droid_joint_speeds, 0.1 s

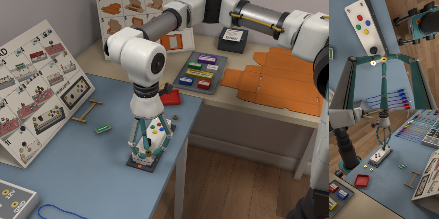R joints 101 21 -94 99 -87 87 126, 472 42 856, 0 0 -100, -68 74 0, 24, tips 0 -18 199, 16 9 199, -16 9 200. Torso joints 255. Base. Camera 197 564 1470, 31 -72 -62, -92 -40 1

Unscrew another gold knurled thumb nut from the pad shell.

[0.00, 0.01, -0.02, 0.01, -0.01, -0.02, 1.17, 0.89, 0.000, 0.021, 0.005, -0.016, -0.015, 0.010, 0.025, -0.014, 0.000, 0.000, 0.000, 0.000, 0.00]
